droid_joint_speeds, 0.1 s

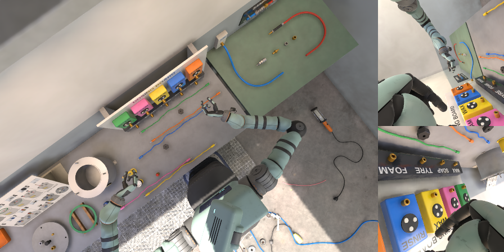R joints 21 80 -29 130 -25 -24 -4, 516 -257 261, 96 -7 25, 16 92 -35, 13, tips 13 21 104, 13 58 105, 5 37 63. L joints -4 104 12 119 -15 41 24, 444 254 339, 80 -41 -43, 38 91 -16, 13, tips 13 -21 104, 13 -57 105, 5 -37 62. Torso joints 245. Base. Camera 401 -82 1323, 6 -3 -100, -59 -80 -1

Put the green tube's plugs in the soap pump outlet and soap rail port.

[0.20, -0.15, -0.22, 0.01, 0.98, -0.77, 0.35, 0.83, 0.000, 0.000, 0.000, 0.000, 0.000, 0.000, 0.000, 0.000, 0.000, 1.36, -0.44, -1.69, 0.36, 0.26, -1.25, 0.56, 0.84, 0.000, 0.000, 0.000, 0.000, 0.000, 0.000, 0.000, 0.000, 0.000, -0.003, 0.000, 0.000, 0.00]
